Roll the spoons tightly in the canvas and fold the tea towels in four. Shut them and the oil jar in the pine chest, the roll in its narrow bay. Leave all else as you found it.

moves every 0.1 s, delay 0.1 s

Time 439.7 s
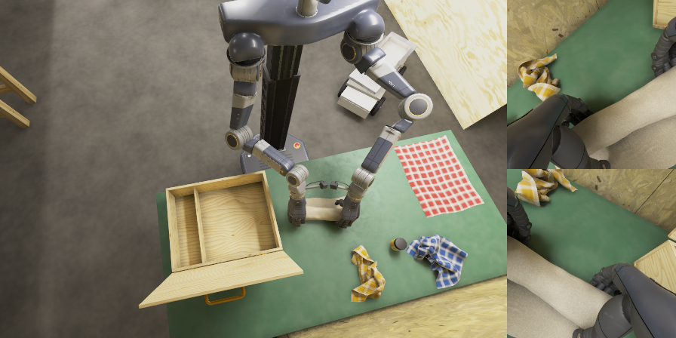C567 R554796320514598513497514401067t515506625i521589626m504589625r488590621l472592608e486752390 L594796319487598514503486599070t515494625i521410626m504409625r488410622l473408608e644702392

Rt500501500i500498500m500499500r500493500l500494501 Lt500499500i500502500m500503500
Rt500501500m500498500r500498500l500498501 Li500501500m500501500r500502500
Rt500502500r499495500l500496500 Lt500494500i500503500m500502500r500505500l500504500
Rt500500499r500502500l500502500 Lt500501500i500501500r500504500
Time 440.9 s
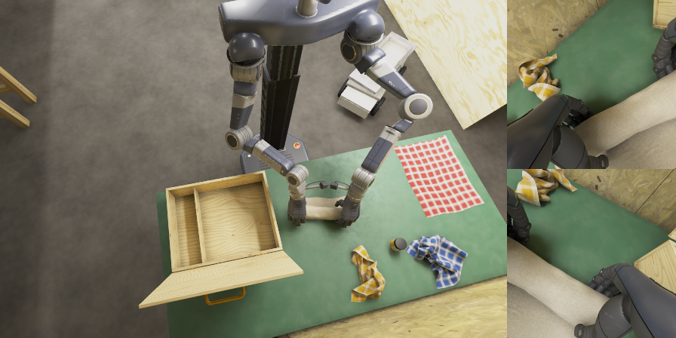C567 R554796320514598513497514401055t515513625i521582626m504583625r488580621l472581609e486752390 L594796319487598514503486599056t515488625i521417626m504417625r487419622l473417609e644702392

Rt500510498i500493499m500494499r500495500l500496500 Li500502500m500501500r500504500l500504500
R500500501t500507499i500494499m500494499r500494500l500494500 Lt500494500i500504500m500502500l500503500
Rt500503500m500495500r500494500l500494500 Lt500499500i500501500
Rt500501500r500495500 Lt500495500i500503500m500502500r500503500l500502500
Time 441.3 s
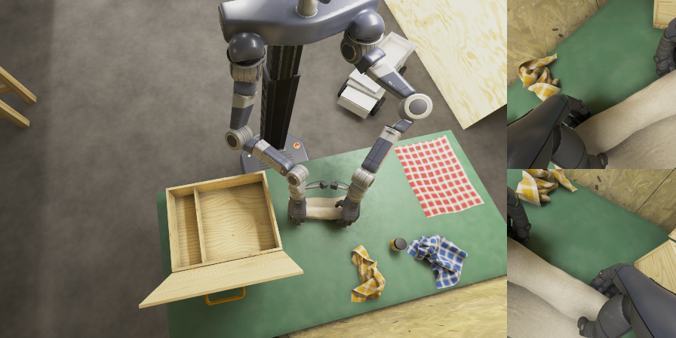C567 R554796320514598513497514401038t515522623i521574625m504576624r488575621l472576609e486752390 L595796319487598514503486599051t515484625i521419626m504418625r487422622l472420609e644702392

Rt501500500i500500501m500499500r500498500l500499500 Lt500491498i500506499m500504499r500503500l500503500
R499501501t500499501i500502501m500501501l500501500 L499500501t500489498i500507499m500505499
Rt500499501i500501501m500500501r500502500l500503500 Lt500490498i500507499m500505499r500503500l500503500
Lt500493499i500506500m500504500r500504500l500504500
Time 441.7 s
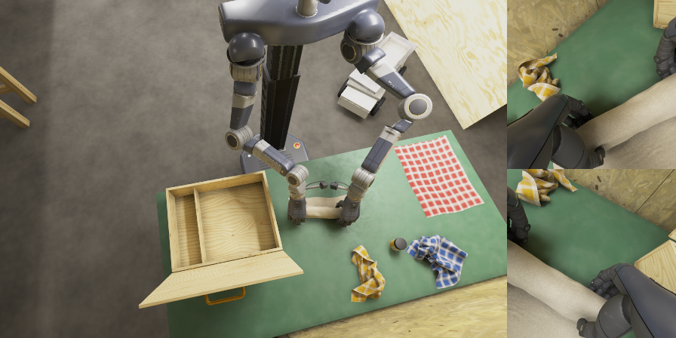C567 R554796320514598513497514401040t515520624i521575626m504575625r488573622l472574609e486752390 L594796319487598514503486599037t515475623i521425625m504422625r487425622l472423609e644702392

Rm500499500 Li500506500m500504500r500504500l500504500
Rt500504499i500497499m500498499r500494500l500494500 Lt501495499m500503500r500503500l500503500
R500500501t500508499i500495499m500497499 Lt501494499i500507499m500503500r500503500l500503500
R500500501501500500500t501512498i500494499m500497499
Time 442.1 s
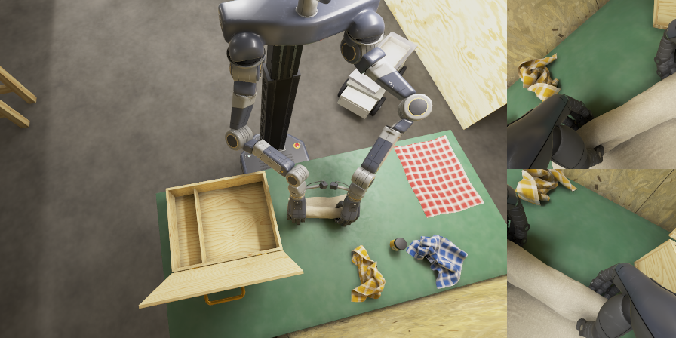C567 R554796320514598513497514401038t515520624i521573625m504574625r488572622l472573609e486752390 L594796319487598514503486599031t515472623i521427625m504427624r487429622l472427609e644702392

Rt501511498i500495499m500497499 Lt500495499i500505499m500503500r500503500l500503500
Rt501510498i500495499r500497500l500499500 L500500501t500497500
Rt501507499i500496500m500498500l500499500 Lt500499500i500503499m500501500r500502500
Rt500504500i500497500r500497500l500498500 Lt500500501i500503500l500501500
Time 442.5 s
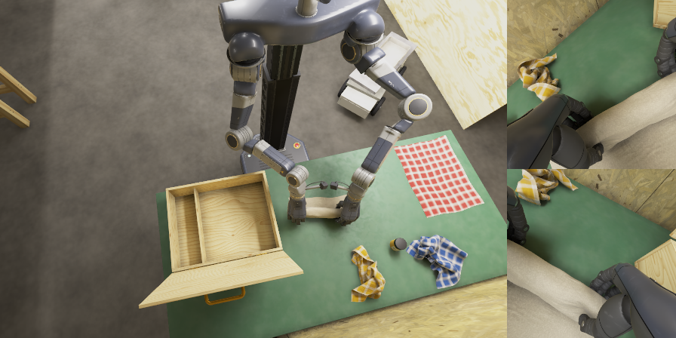C567 R554796320514598514497515401030t515526624i521571625m504571624r488570622l472570609e486752390 L595796319487598514503486599027t516471623i521429625m504430624r487432622l472430609e644702392

Rt500502500i500498500m500499501 Lt500501500i500502500r500501500
Rr500496500l500498500 Lt500501501m500499501l500501500
Rt500502500 Lr500501500l500501500
Lt500501500i500501500
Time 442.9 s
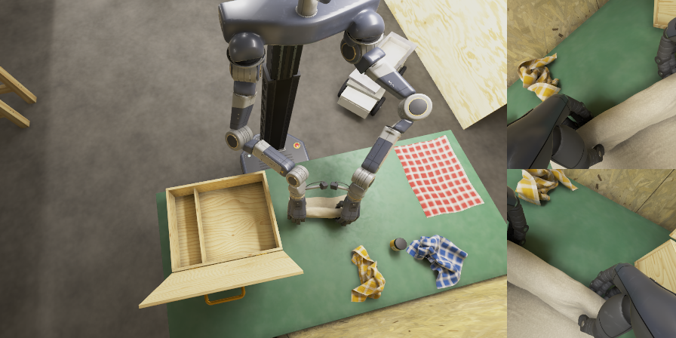C567 R554796320514598514497514401030t515525624i521570625m504571625r487568622l472568609e486752389 L595796319487598514503486599030t516474624i521429625m504429625r488433622l472431609e644702392

R500500502497500500500t500501500r500497499 L499500502497500500500m500501500r500501500l500501500
R500500503493499500500r500497499l500499500 L500500504494499500500
R500500503491498500500 L500499506491499500500r500501500e509503509
R499501503490498501500 L500498506490499500500
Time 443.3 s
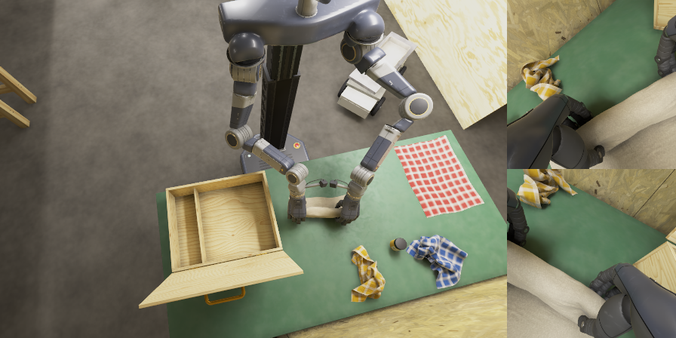C567 R554796320514599506499506400031t515524624i521570625m504570625r487567622l472567609e485754393 L595796320487599506502494600030t515475624i521429625m504430625r488434622l472432609e646703394

R499501503489499501500 L499499506490498500500
R499501502489499500500 L499500505490498500500
R500501502489498500500 L500500505490499500500
R499501502489498500500 L500499505489499500500
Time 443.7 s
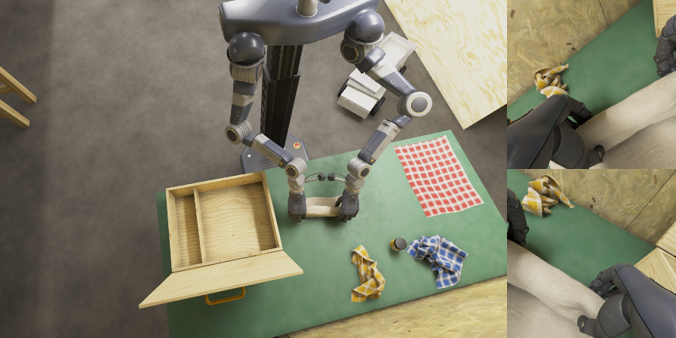C567 R554795321514599493501493400031t516524624i521569625m504570625r487567622l472567609e485756399 L595796321486599493499507600030t515474624i521429625m504430625r488435622l472432609e649710400

R499501503488498500500 L499499505488498500500
R499501503487498499500 L499498505488498500500
R499501503487498499500 L499498506487498499500e496533531
R499500502487499500500 L500499506487498499500e492533532
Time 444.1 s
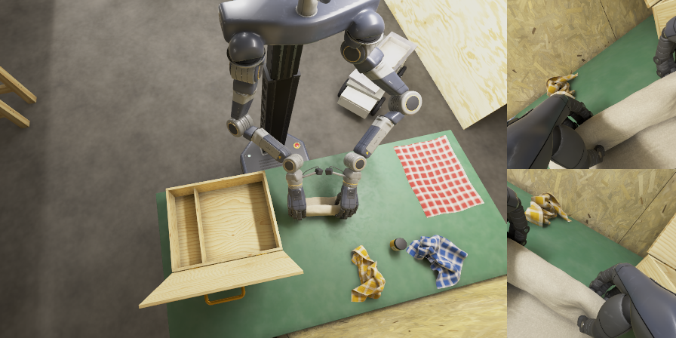C567 R554795321515596476504475403031t516524624i521569625m504570625r487567622l472567609e486759410 L594795322487596476497524597030t516474624i521429625m504430625r488435622l472432609e651724413

R499500502487499500500 L500499505487498499500
R499500502487498499500 L499499505487498499500
R498500503487498499500 L499498506487498499500
R498499503486498499500 L499499507487498499500
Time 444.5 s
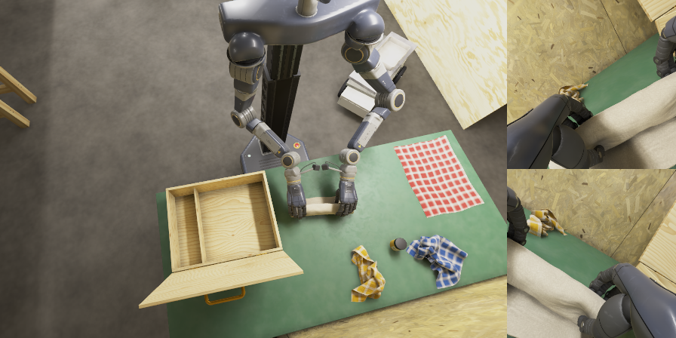C567 R554794321517590459506458410031t516524624i521569625m504570625r487567622l472567609e490760422 L594795324489590457494542590030t515474624i521429625m504430625r488435622l472432609e646739429

R498499503486498499500 L499499506487498499500
R498499503486498498500 L499498506486498499500e455530539
R498499504487498498500 L500498506487498498500e456523533
R499500504489498499500 L499500505489498498500e470513520
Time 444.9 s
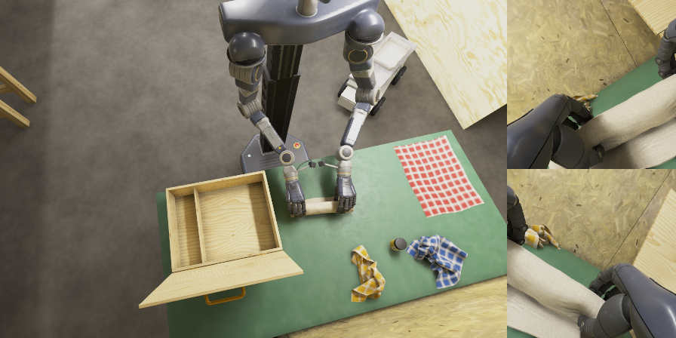C567 R554794321520579443508440420030t516524624i521569625m504570625r487566622l472567609e496760435 L594794326492580440492559580030t515475624i521430625m504430625r488435622l472432609e630753446

R500499503490498499500 L498500504491499498500e492503507
L498499503494500499500e503499501
hold
hold
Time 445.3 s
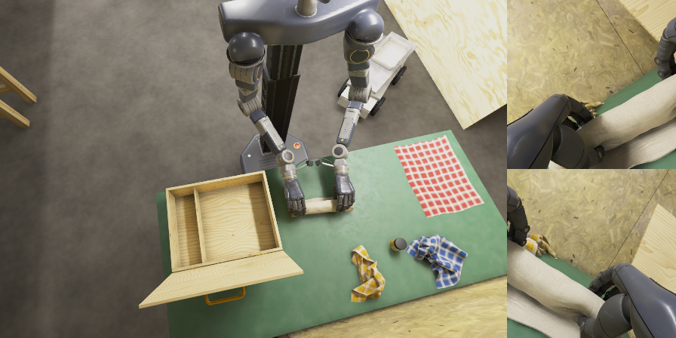C567 R554793322522573435509432427030t515524624i521569625m504570625r487566622l472567609e496759437 L594793327494573432492568573030t515475624i521430625m504430625r488435622l472432609e624756451

hold
R499499502501500500500t500501500 L500499503502500500500
R498499503503500501500t499500500i500501500r500501500l500502500 L500498504503500500500
R498499504504501501500t500498500i500502500m500501500r500504500l500505500 L500498504504500500500t500501501m500499500r500498500l500499500
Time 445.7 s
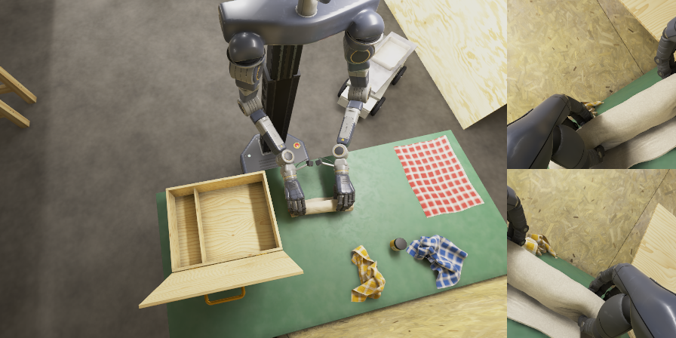C567 R554793322522574436509433426030t515524624i521569625m504570625r487566622l472567609e496759438 L594793327494574433492566574030t515475624i521430625m504430625r488435622l472432609e623756452

R499498504504501500500t500496500i500504500m500503500r500507500l500509500 L500498504504499500500t500504501i500498500m500497500r500494500l500494500
R499499504504500500500t500496500r500506500 L500497504504499501500t500505500i500496500r500491500l501492500e494502504
R498498504504500500500t500496500i500503500m500503500r500505500l501505500 L499498504504500501500t500505500m500497500l501492500e501499501
R498499504504500500500i500502500m500502500l501503500 L499498504504500500500i500497500m500497500r500495500e510497497
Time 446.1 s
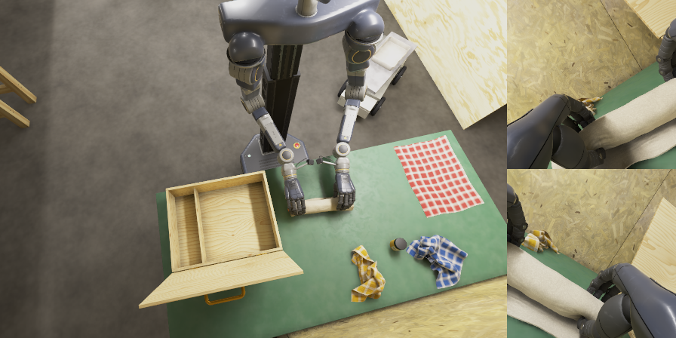C567 R553793324521578441509439422038t515520624i521573625m504574625r487574622l472576609e501758441 L594793329493578438490561578038t515479624i521426625m504427625r488427622l473425609e620757454

R499498504504500500500t500497500i500503500m500503500r500504500l500503500 L500499504504500500500t500504500i500497500m500497500r500496500l500496500
R499498504504500501500 L500499504505500501500
R499498505505500501500t500497500i500503500m500503500r500503500l500503500e504498503 L499498505505500501500t500504500i500497500m500497500r500497500l500497500
R499499505505500501500 L499498505505500500500
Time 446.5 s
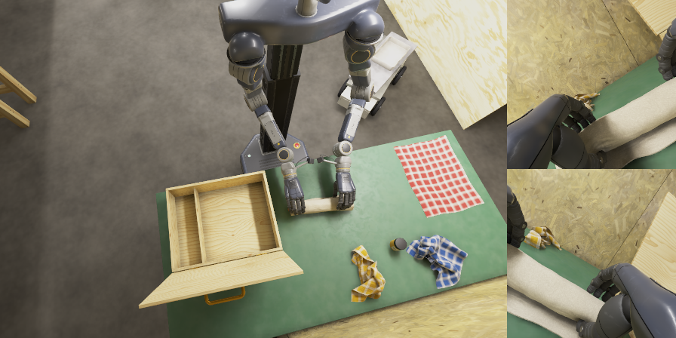C567 R553793325520581445509443418043t515518624i521576625m504576626r487577622l472579609e503758443 L594793330493582443490556582044t515483624i521424625m504424625r487423622l473421609e626755452

R499498505505500501500t500497500i500503500m500503500r500503500l500503500 L499499506505500500500t500503500i500497500m500497500r500497500l500497500
R498499506505500500500 L499499506505500501500
R498499506505500500500t500497500i500504500m500503500r500503500l500503500 L498498505505500501500t500503500i500497500m500497500r500496500l500496500
R499499505505500501500t500497500r500502500 L499498505505500500500
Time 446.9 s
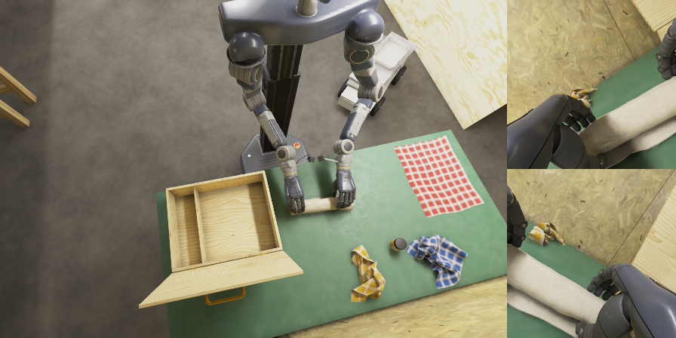C567 R552793328520586452509450414050t515515624i521579625m504580626r487580622l472582609e502758443 L594792333492586449489550586051t515486624i521420625m504421625r487420622l473418609e633751449

R499498505505500501500t500496500i500503500m500503500r500503500l500503500 L499498505505500500500t500503500i500497500m500496500r500497500l500497500
R499497504506500500500t500496500i500504500m500505499r500504500l500504500 L499498504506500501500t500504500i500496500m500496500r500496500l500497500
R499497502507500501500 L499496502507500501500
R499496501507500501500t500495500i500505500m500506500r500505500l500505500 L500496501507500501500t500505500i500495500m500495500r500495500l500495500
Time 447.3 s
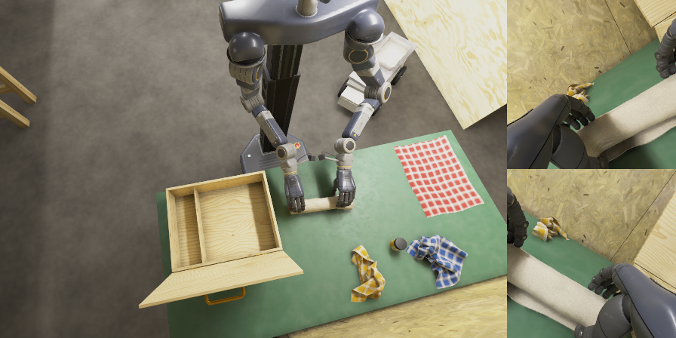C567 R552792329518590461510459410059t515510624i521584625m504585625r487584622l472587609e498759440 L594791334491590458489541591060t515490624i521416625m504416625r487415622l472413609e641746444

R500496501508500501500m500503500 L499496501507500501500i500497500m500497500l500497500
R500495501508500501500t500493500i500506500m500505500r500506500l501503499 L499495502507500501500t500506500i500494500m500494500r500494500l501497500
R499495502507500501500t501496500i500504500m500502500l500503499 L499495502508501500500t500504500i500497500m500497500r500497500l500498499
R499496502507500500500t501494500i500506500m500505500r500506500l500505498 L499496502508500500500t500507500i500494500m500493500r500494500l500495498
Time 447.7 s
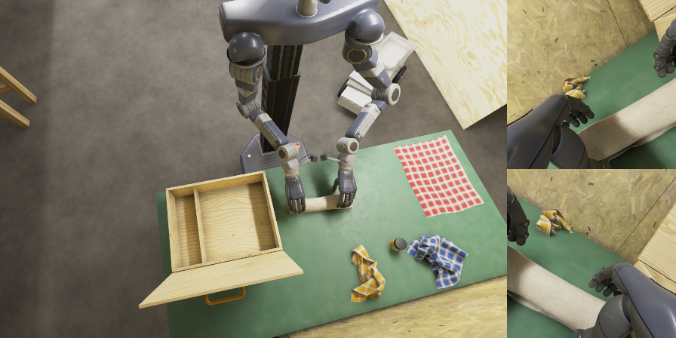C567 R552790330517594471511469405071t515504625i521590625m504590625r487590622l473591608e495760433 L594790335490594469489530595071t515496624i521410625m504410625r487409622l473410609e646741437

R500496501507500500500 L499496501507500501500t500504500i500497500m500497500r500497500l499495498
R500497499507500501500t500496500i500504500m500504500r500504500l500504499 L500497499507500501500t500505500i500496500m500495500r500496500l499493497
R500498497507500501500t500496500i500503500m500503500r500503500l500503499 L501498496506500501500t500503500i500497500m500497500r500497499
R499499495507500501500 L500499495506500500500i500497500m500497500
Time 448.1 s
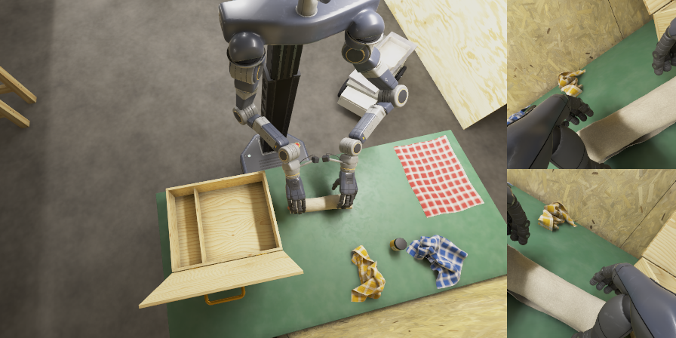C567 R553789330516597480511478403080t515499625i521595625m504594625r487595622l472596606e492760427 L594789335489597478488521597080t515501624i521406625m504406625r487406622l473407608e649737432

R499499495506500501500t500498500i500502500m500502500r500502500l500502499 L500499495506500500500t500502500i500497500m500498500r500497500l499495498
R500499495506500500500m500502500 L500499496507500501500e504486481
R500499496506500500500t500499500i500502500m500502500r501502499 L500498496506500501500t500502500i500498500m500498500r500498500l500495498e504486481
R500499496506500501500t500499500 L500498495506500500500
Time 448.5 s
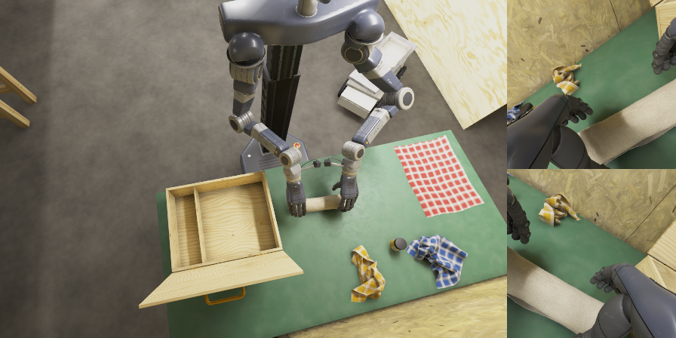C567 R553789328515598491511489401085t515497625i521597625m504597625r487597622l472597606e487759413 L594789333487599488488510599086t515504624i521402625m504403625r487402622l472402606e651731422

R500499496506500501500 L500499496506500501500
R500498497504500500500r500501500 L500499498
R499499500 L500499500501500500500
hold
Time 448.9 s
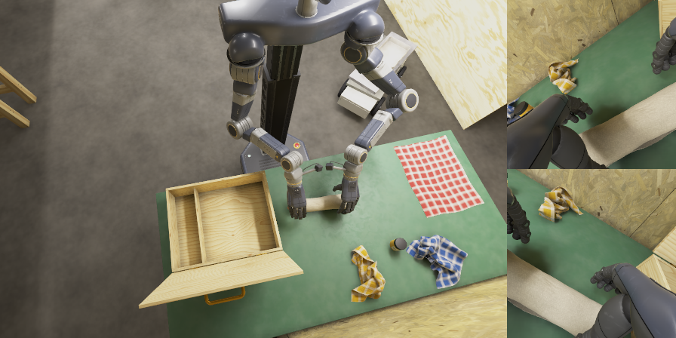C567 R553789327514599497511495401087t515496624i521598625m504598625r488599621l472597606e486758407 L594789331487599494488504599088t515505624i521402625m504402625r487402621l472401605e651728419

hold
R499503500503499501500i500499500r500499500 L499503501503500500500i500501500
R498506499506499501500m500499500 L498506500506500501500t500499500r500501500l500501500
R498507499507500501500t500501500 L497507499507500501500m500501500
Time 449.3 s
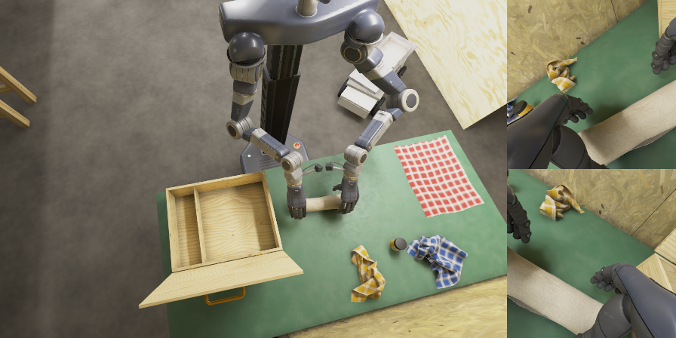C567 R553790327513599500512498401087t515496624i521598625m504598625r488599621l472597606e486758406 L594790332486599497488501599088t515505624i521402625m504402625r487402621l472401605e651728418

R498506500507500500500i500499500r500499500l500501500 L497507500507500500500m500500499
R498506501507500500500 L497507501507500500500m500501500
R498506501507500501500r500499500 L497506501507500501500t500499500i500501500r500501500l500500501
R499506501507500501500 L498506500507500501500l500502501
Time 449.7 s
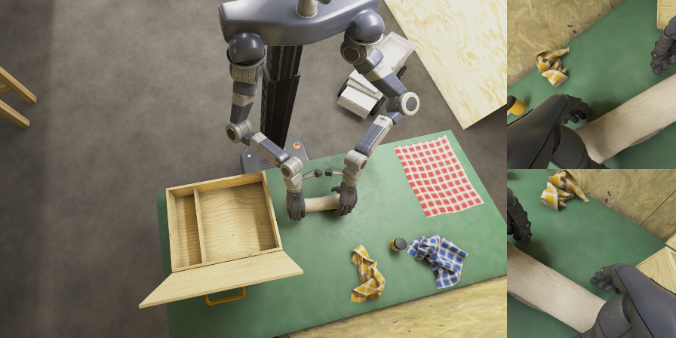C567 R552793327512599512512511401085t515497625i521596625m504597625r488598621l472598606e485756400 L592794332485598509488489599086t515503624i521403625m504403625r487402621l472402605e649726412

R499506500507500501500 L498506500506500501500m500501500
Ll500501501
L499500501501500500500l500501501
Ll500500501
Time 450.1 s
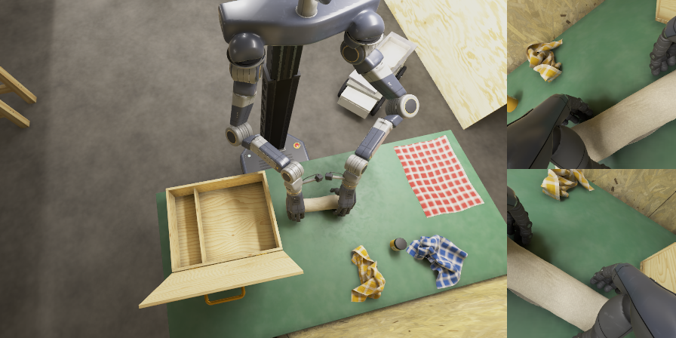C567 R552795327511598518512517402085t515497625i521596625m504597625r488597621l472598606e485755397 L592795332484598515488483598084t515503624i521404625m504404625r487403621l472404606e648725409

Ll500499500
Rt500503500i500498500m500498500r500498500l500499501 Lr500502500l500501500e500497497
Rt500504500i500497500l500498501 Lt500495500i500503500m500502500
R499500501t500502500i500498500m500498500l500499500 Lt500498500i500502500r500502500
